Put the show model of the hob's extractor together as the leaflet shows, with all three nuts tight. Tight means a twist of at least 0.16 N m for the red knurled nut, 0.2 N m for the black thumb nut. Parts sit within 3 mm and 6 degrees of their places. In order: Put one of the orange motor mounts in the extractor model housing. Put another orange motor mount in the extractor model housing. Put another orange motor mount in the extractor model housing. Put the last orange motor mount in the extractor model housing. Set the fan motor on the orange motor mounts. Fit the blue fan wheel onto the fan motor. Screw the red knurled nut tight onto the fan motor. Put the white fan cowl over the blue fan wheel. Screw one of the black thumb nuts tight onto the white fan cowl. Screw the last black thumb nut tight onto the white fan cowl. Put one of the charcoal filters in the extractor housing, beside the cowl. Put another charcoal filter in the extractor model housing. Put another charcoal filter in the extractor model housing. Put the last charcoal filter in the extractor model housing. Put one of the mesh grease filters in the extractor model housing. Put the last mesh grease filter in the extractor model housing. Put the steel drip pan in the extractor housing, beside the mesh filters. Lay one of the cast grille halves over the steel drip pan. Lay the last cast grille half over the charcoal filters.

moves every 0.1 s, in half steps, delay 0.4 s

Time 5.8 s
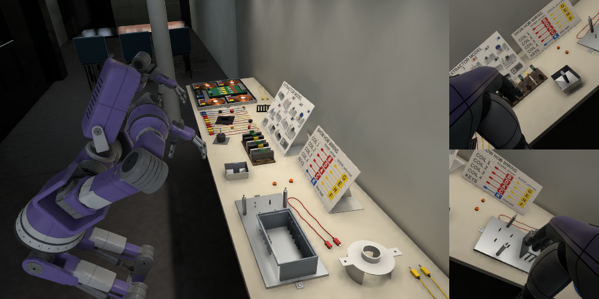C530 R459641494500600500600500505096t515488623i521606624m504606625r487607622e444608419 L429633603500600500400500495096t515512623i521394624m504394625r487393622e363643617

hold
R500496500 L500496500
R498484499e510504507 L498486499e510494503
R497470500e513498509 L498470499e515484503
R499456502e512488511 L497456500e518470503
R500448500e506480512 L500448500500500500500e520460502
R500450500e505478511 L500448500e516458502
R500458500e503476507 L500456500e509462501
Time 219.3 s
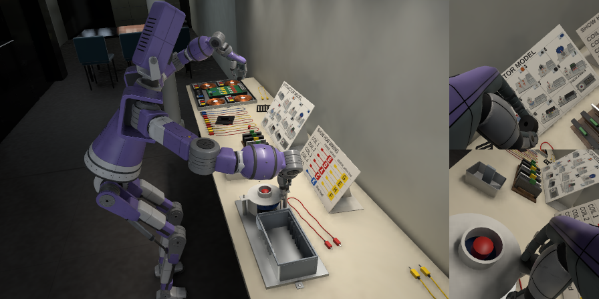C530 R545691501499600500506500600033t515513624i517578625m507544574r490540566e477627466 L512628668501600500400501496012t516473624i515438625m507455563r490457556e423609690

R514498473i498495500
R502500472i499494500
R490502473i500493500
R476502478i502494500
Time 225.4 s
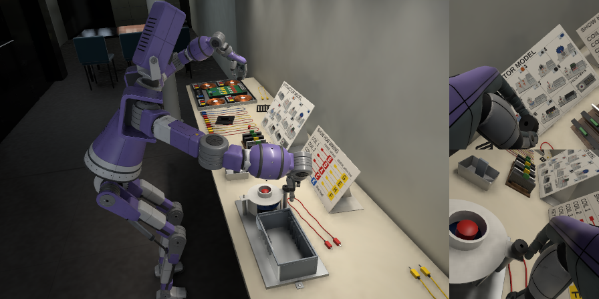C530 R552691496500600500507500600035t516513624i513581625m507544574r490540566e483629474 L512628668501600500400501496012t516473624i516437626m507455563r490457556e423609690

R486502527i501505501
R499500529i500506500
R511498525i500506500
R522498521i499504500
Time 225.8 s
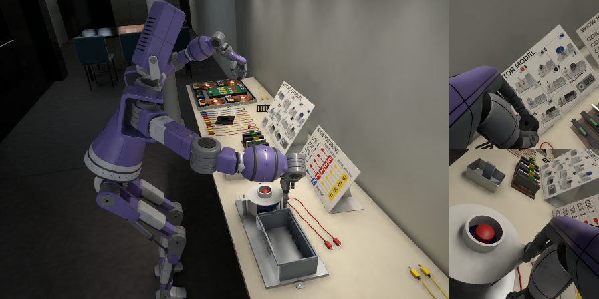C530 R546691495500600500507500600032t515513624i515576625m507544574r490540566e478627467 L512628668501600500400501496012t517473624i516437626m507455563r490457556e423609690

R530500514
R536500501
R534500490i498499499
R525500479i498497499
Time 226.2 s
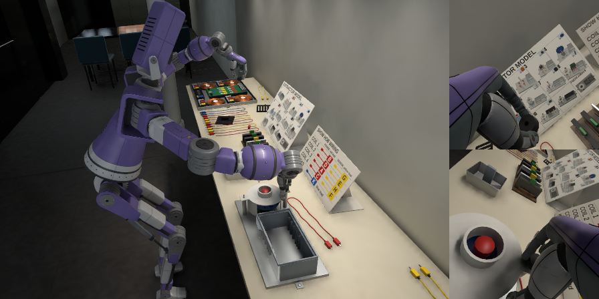C530 R545691500499600500506500600034t515513624i517579626m507544574r490540566e477627467 L512628668501600500400501496012t517473624i516437626m507455563r490457556e422609690

R514500473i499495500
R501500471i499495500
R490500473i500494500
R478502479i501494500
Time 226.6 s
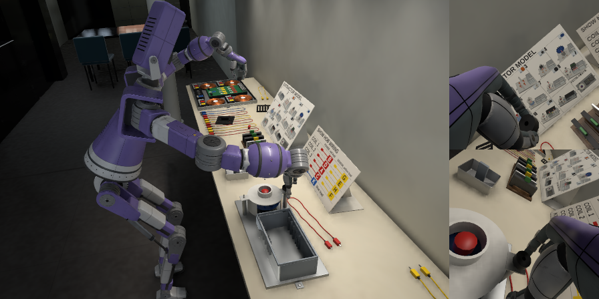C530 R551691501499600500506500600037t515513624i515586625m507544574r490540566e483629473 L512628668501600500400501496012t517473624i516437626m507455563r490457556e422609690

R468502487i502494500
R461502499i502496501
R465502512i502500501
R474502523i502503501e480490476
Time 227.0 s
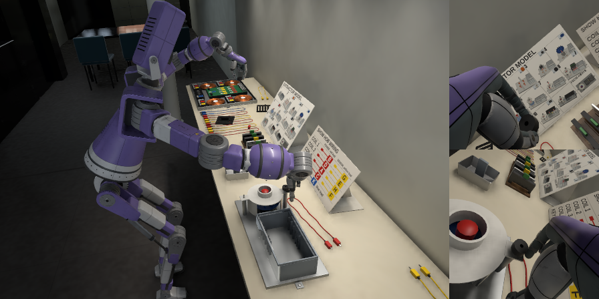C530 R553691496500600500507500600037t516513624i513584625m507544574r490540566e484629475 L512628668501600500400501496012t517473624i516437626m507455563r490457556e422609690

R486502527i501504500
R499500529i500505500
R510500527i500506500
R522500521i499506500
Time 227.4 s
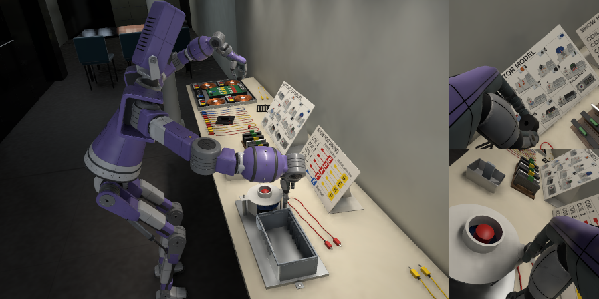C530 R546691495500600500507500600032t515513624i515575625m507544574r490540566e477628467 L512628668501600500400501496012t517473624i516437626m507455563r490457556e422609690

R530500514i498506500
Ri498505500
R510500500i498500500
Ri498498500
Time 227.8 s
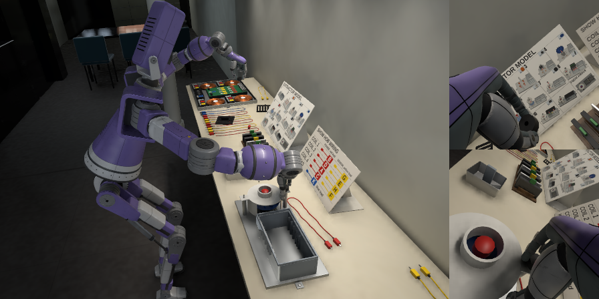C530 R545691500499600500507500600033t515513624i517577626m507544574r490540566e477627467 L512628668501600500400501496012t517473624i516437626m507455563r490457556e422609690

Ri499497500
R503500500i499495499
R505500496
R509500494i500494500
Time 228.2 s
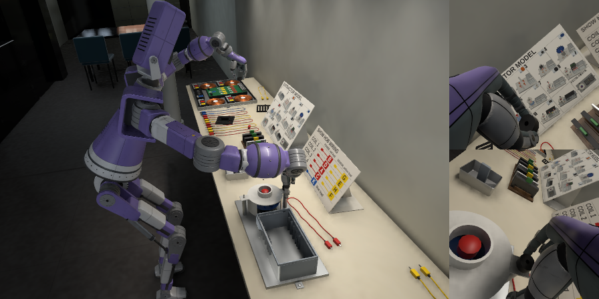C530 R549691502499600500506500600037t515513624i516585626m507544574r490540566e480628470 L512628668501600500400501496012t517473624i516437626m507455563r490457556e422609690

R511498491
R511498491i500492500
R511500491
R510500490i501490500
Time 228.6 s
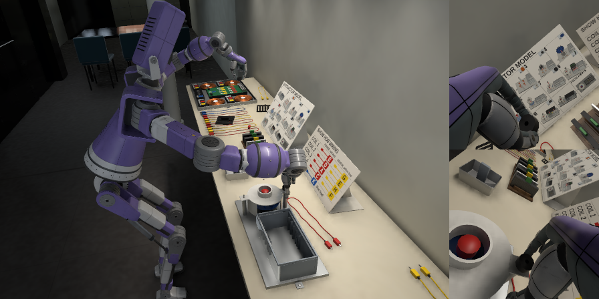C530 R549691502499600500506500600037t516513624i514585625m507544574r490540566e481628471 L512628668501600500400501496012t517473624i516437626m507455563r490457556e422609690

R508500486
R506500485i502490500
R502500484i502490500
R499502484i502490499
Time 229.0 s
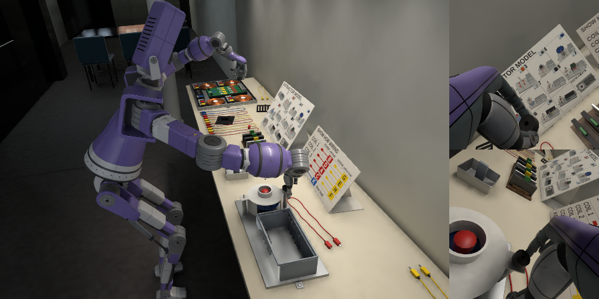C530 R551691501499600500506500600037t516513624i514585625m507544574r490540566e483628473 L512628668501600500400501496012t517473624i516437626m507455563r490457556e422609690

R496502485
R493502485
R492500487i502496500
R488500489i502497500
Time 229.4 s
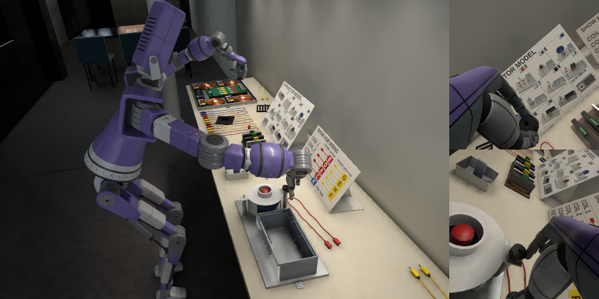C530 R553691499500600500507500600036t516513624i514582625m507544574r490540566e484628475 L512628668501600500400501496012t517473624i516437626m507455563r490457556e422609690

R487500494i501501501
R486502495i501504501
R487502498i500506501
R486502500i500507501
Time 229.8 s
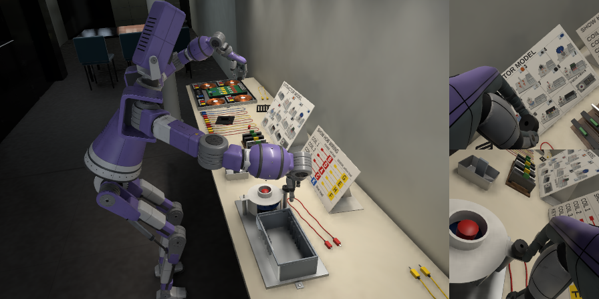C530 R552691496500600500507500600031t515513624i515574624m507544574r490540566e483628474 L512628668501600500400501496012t517473624i516437626m507455563r490457556e423609690

R486502502i500508501
R485502504i500509500
R485502507i500510500
R489502509i500511500
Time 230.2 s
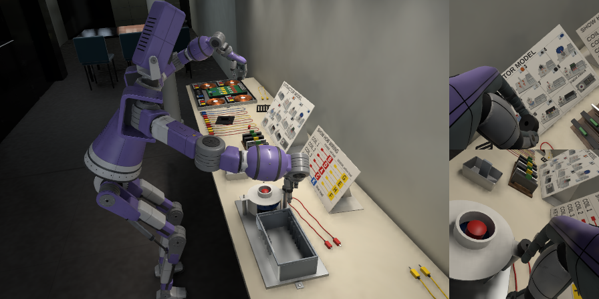C530 R550691494500600500507500600031t515513624i516573625m507544574r490540566e481628471 L512628668501600500400501496012t517473624i516437626m507455563r490457556e422609690

R490500510i500511500
R491500513i500511500
R491500516i500512500
R496500517i499511500
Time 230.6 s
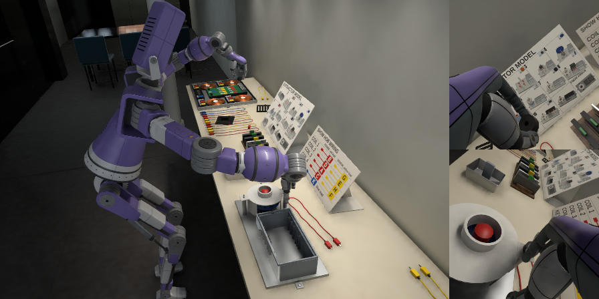C530 R547691494500600500507500600032t515513624i516576625m507544574r490540566e478628468 L512628668501600500400501496012t517473624i516437626m507455563r490457556e422609690

R498500516i499510499
R501500516i498509499
R502500514i498506499
R507500515i498504500
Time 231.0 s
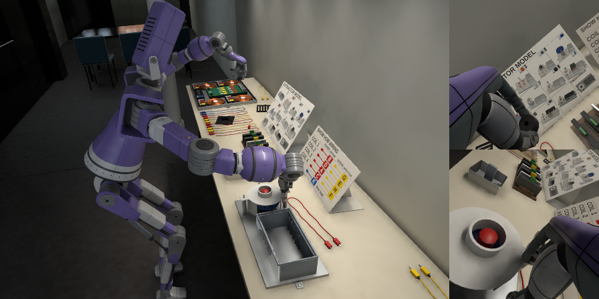C530 R545691496499600500507500600034t515513624i516579626m507544574r490540566e477628466 L512628668501600500400501496012t517473624i516437626m507455563r490457556e422609690

R508500516i498502500
R509500511i498498500
R510500507i499496500
R511500505i500495500
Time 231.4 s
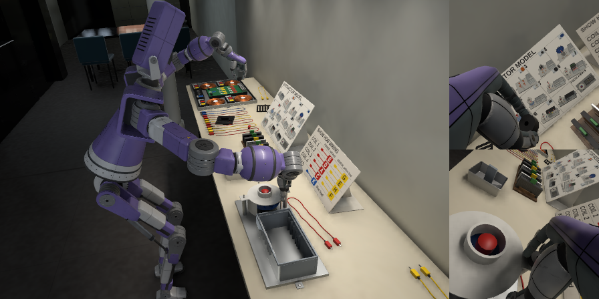C530 R544691498499600500506500600037t515513624i516586625m507544574r490540566e476628466 L512628668501600500400501496012t517473624i516437626m507455563r490457556e422609690

R512500504i500495500
R513500502i499495500
R516500499i499495500
R517500497i499494500
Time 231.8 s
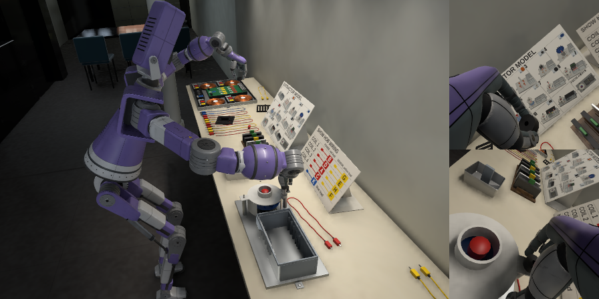C530 R546691501499600500506500600038t516513624i514587625m507544574r490540566e478628468 L512628668501600500400501496012t517473624i516437626m507455563r490457556e422609690

R518500496i498493500
R515500493i499492500
R511500491i499491500
R511500488i500491500
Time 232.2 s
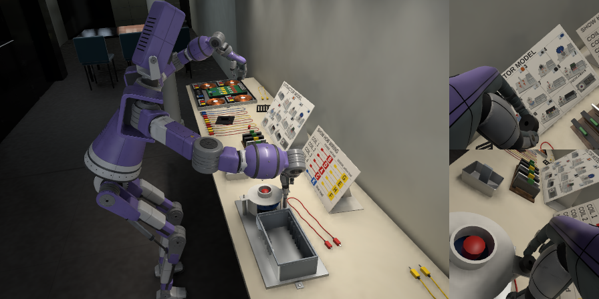C530 R548691502499600500506500600037t515513624i516585625m507544574r490540566e480629470 L512628668501600500400501496012t517473624i516437626m507455563r490457556e422609690

R508502489i501491500
R506502487i502490500
R503502485i502491500
R500500483
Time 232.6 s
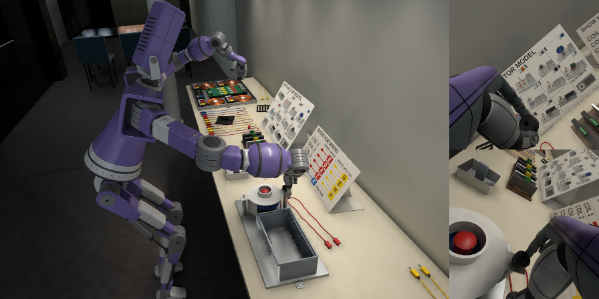C530 R551691501500600500506500600036t515513624i513584625m507544574r490540566e482629473 L512628668501600500400501496012t517473624i516437626m507455563r490457556e422609690

R498500482
R496502482i503491499
R493502485i503492499
R493500490i501499500e494492491
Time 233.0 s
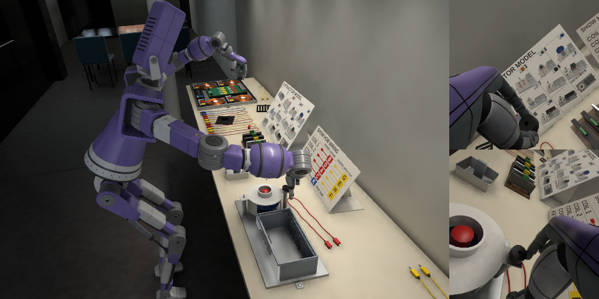C530 R553691500500600500507500600035t515513624i514582626m507544574r490540566e484629475 L512628668501600500400501496012t517473624i516437626m507455563r490457556e422609690

R487500491i501501500
R486500492i501504500
R486502495i501505500
R487502498i501506501
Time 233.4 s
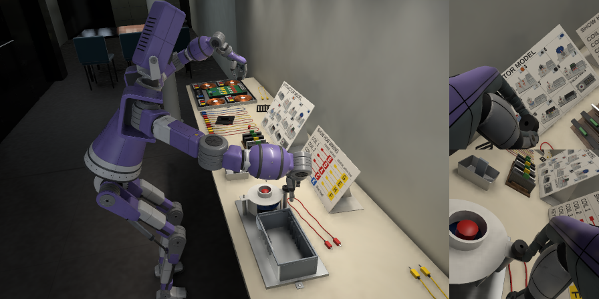C530 R553691497500600500507500600032t515513624i515576625m507544574r490540566e483629475 L512628668501600500400501496012t517473624i516437626m507455563r490457556e422609690

R484502501i501507501
R483502503i501508501
R503500500500500500500i501509501
R510500503i500510501
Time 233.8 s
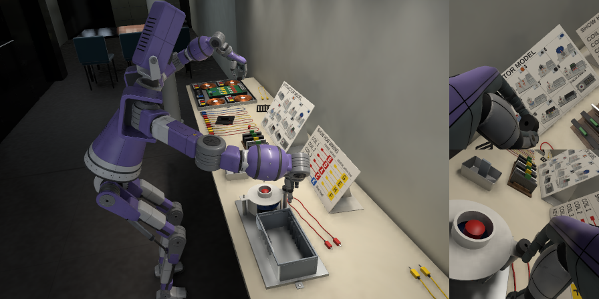C530 R551690495500600500507500600032t515513624i515574624m507544574r490540566e482628472 L512628668501600500400501496012t517473624i516437626m507455563r490457556e423609690

Ri500509500
Ri499510500
Ri498510499
Ri498511499
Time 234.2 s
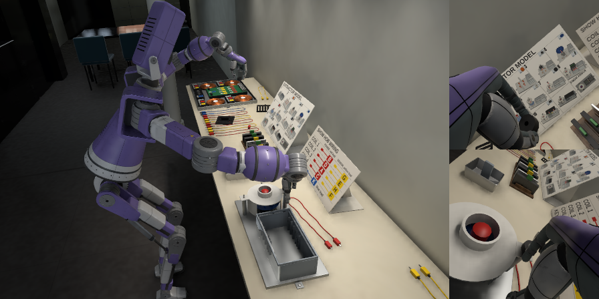C530 R549690494500600500508500600033t516513624i516577626m507544574r490540566e480628470 L512628668501600500400501496012t517473624i516437626m507455563r490457556e423609690

R503502507500498500500i497511499
R503496507i497512499
R504488508i497512500
R504482508i498512500
R503480507i498512500
R500484507500500500500
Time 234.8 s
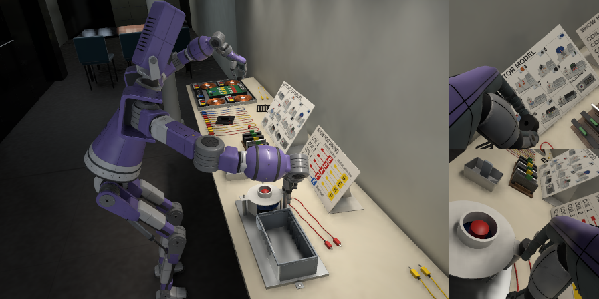C530 R549690494500600500507500600033t515513624i516578625m507544574r490540566e481628471 L512628668501600500400501496012t517473624i516437626m507455563r490457556e423609690

R499494504
Ri501496500
Ri502491500
hold
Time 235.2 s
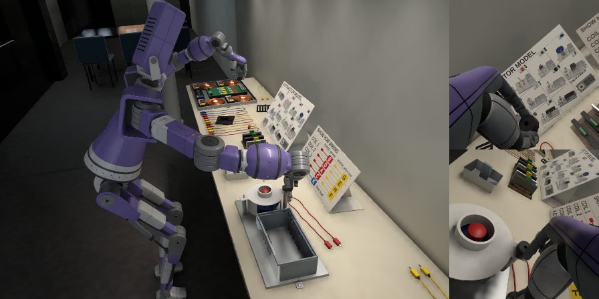C530 R550688494500600500507500600035t515513624i514582626m507544574r490540566e481627471 L512628668501600500400501496012t517473624i516437626m507455563r490457556e423609690

Ri501496500
hold
Rt499497501i501503501m499499504
Rt499490501i503512501m498503522
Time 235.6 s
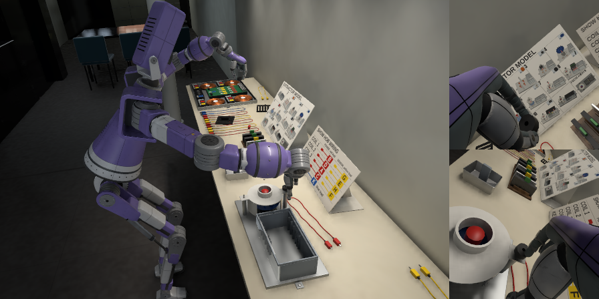C530 R550687494500600500506500600037t516513624i514585625m507544574r490540566e481626470 L512628668501600500400501496012t517473624i516437626m507455563r490457556e422609690

Rt500482500i505516500m498525542
Rt500480498i506519498m500549542
Rt500485498i505512499m501556526
Ri503506499m501538508
Rm501518500
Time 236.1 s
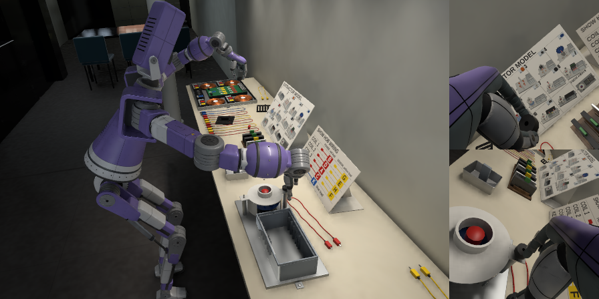C530 R550687494500600500506500600041t515509625i516587626m505543582r490540566e481626470 L512628668501600500400501496012t517473624i516437626m507455563r490457556e423609690

Ri501501500
hold
R499500509t500510501i500495501m500494500
R497502525t500516502i500490501m500488500
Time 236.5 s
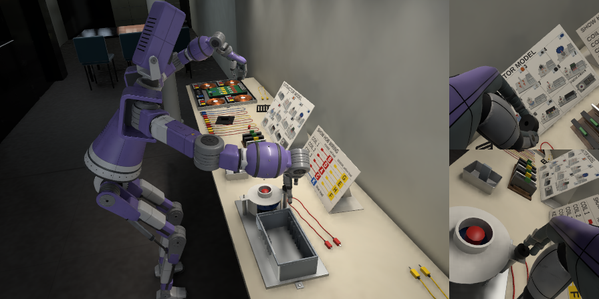C530 R550687494500600500506500600096t515488623i523605625m506601626r490540566e481626470 L512628668501600500400501496012t517473624i516437626m507455563r490457556e423609690

R495502541t500515501i500489500m500488500
R495502553t500512500m500488500
R494506550t500511500i500492499m500488500
R496512534t500513500i500489500m500488500
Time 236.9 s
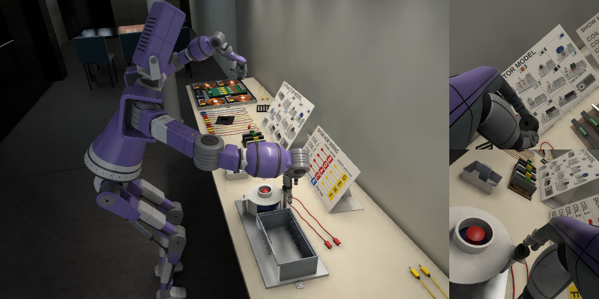C530 R550687495500600500507500600096t515490623i524603625m506605625r490540566e481626470 L512628668501600500400501496012t517473624i516437626m507455563r490457556e423609690

R498516516t500512500i500488500m500488500
R500518507t500509500i500488500m500488500
R500514503t500502500i500495500m500495500
R500508500t500502500i500495500m500496500
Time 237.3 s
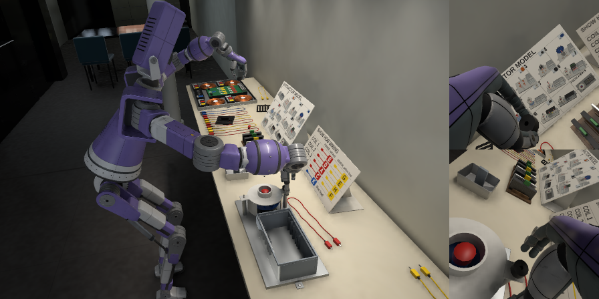C530 R549687504500600499506501600066t515509624i523590625m506588625r490540566e480627470 L512628668501600500400501496012t517473624i516437626m507455563r490457556e423609690

Ri500498500
Rt501507498i500496499m500496499r500501498
Rt500502500i500499500m500499500r500501500
Rt500499500i500499500r500500501
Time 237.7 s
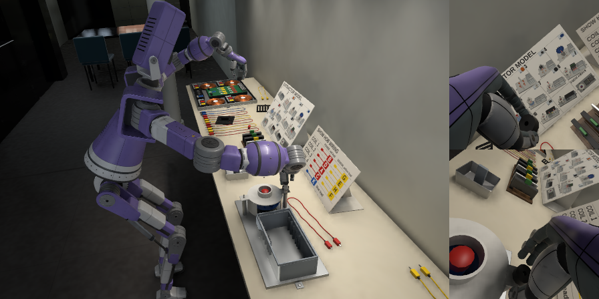C530 R549691507500600500506500600040t515520625i523576625m506574625r490540566e480629471 L512628668501600500400501496012t517473624i516437626m507455563r490457556e423609690

hold
hold
hold
hold
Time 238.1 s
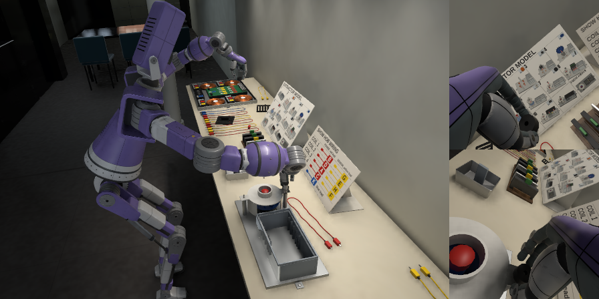C530 R549691506500600500507500600034t515523624i523573625m506572625r490541566e480629471 L512628668501600500400501496012t517473624i516437626m507455563r490457556e423609690

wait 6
Rt500504500i500496500m500495500
hold
Rt500504500i500496500m500495500
Rt500504500i500496500m500495500
Ri500496500m501500500
Rt500504500i500496500m500501500
Rt500504500i500496500
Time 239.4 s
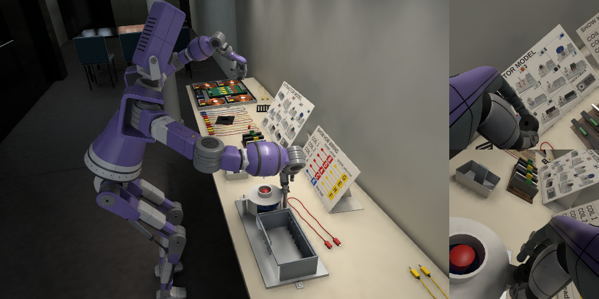C530 R549691506500600500507500600030t515524624i523570625m506568625r490540566e480629471 L512628668501600500400501496012t517473624i516437626m507455563r490457556e423609690

Rt500499500i500496500
Rt500504499i500498499m500497499
Rt501515496i499494498m500492497r500500498
Rt502524491i498490496m500488495r500500497
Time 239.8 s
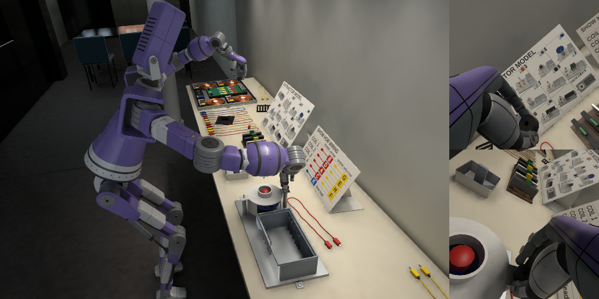C530 R549691507500600500506500600023t515528624i523565625m507568626r490540566e480629471 L512628668501600500400501496012t517473624i516437626m507455563r490457556e423609690

Ri498489497r500500497
R500498500500506500500t502518494i499491497m500491497r500500497
R499498502500520500500r500500497
R499498502501530498500r500500497e481488472
R500498500501532498500r500500497
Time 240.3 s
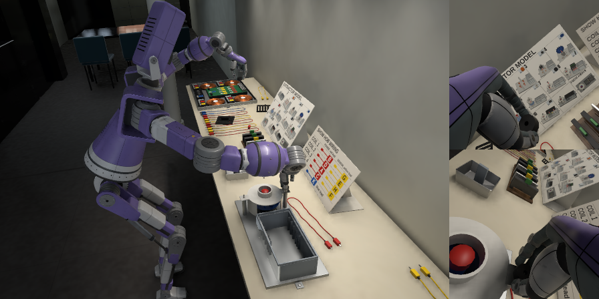C530 R549691506500600500507500600019t515531624i523563625m506566625r490540564e480629471 L512628668501600500400501496012t517473624i516437626m507455563r490457556e423609690

R502498501500534500500
R502500501500534500500t503519494m499489496r500501497
R502498501501534498500t504521493i498491498m499488496
R502498501501534498500t505524491i498490497m499487495
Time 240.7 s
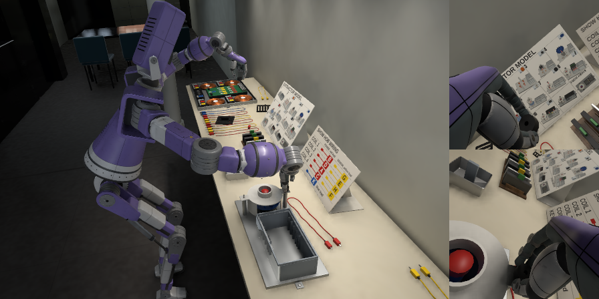C530 R548691506500600500518500598019t515531624i524562625m507566625r490540561e478628467 L512628668501600500400501496012t517473624i516437626m507455563r490457556e423609690

R503498500500534500500t506526490i498489496m499486494r500501499
R503498500500534500500t506527490i498489496m499485494
R503498500500534500500r500502499
R504498498498534499500
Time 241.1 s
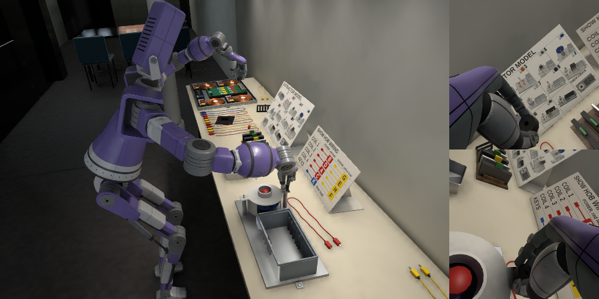C530 R548691507500600500540500591018t514531624i524561625m507566625r490541557e473626463 L512628668501600500400501496012t517473624i516437626m507455563r490457556e422609690

R504498498498530499500
R504498498501522498500
R504498498501516498500
R504500498500512500500
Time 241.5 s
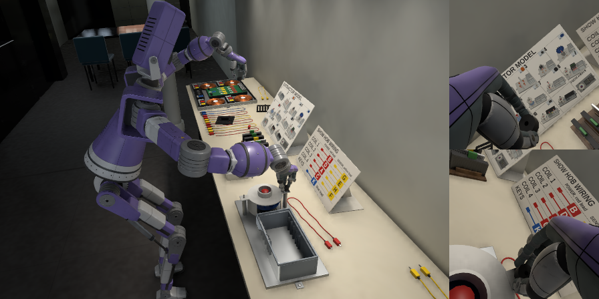C530 R548691507499600500560500580017t514532624i524560625m507566625r490542556e470625459 L512628668501600500400501496012t517473624i516437626m507455563r490457556e422609690

R505500496498512499500
R505500496498512499500
R500500500500498500500t507527489
hold
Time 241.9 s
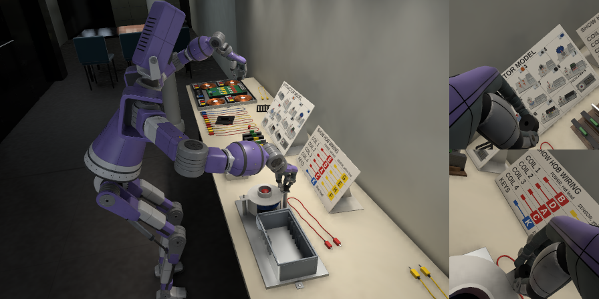C530 R548691507500600501573500569016t514532624i524560624m507566625r490543556e468624458 L512628668501600500400501496012t517473624i516437626m507455563r490457556e422609690

hold
hold
hold
R503500500500510500500
